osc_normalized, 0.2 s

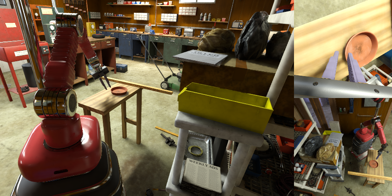R 260 626 277, 35 9 -93, 90 25 37, 26. Camera 191 -666 815, 28 85 -45, 96 -29 3

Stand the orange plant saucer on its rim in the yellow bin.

[0.095, 0.045, -0.131, 0.012, -0.003, -0.011, 0.59]
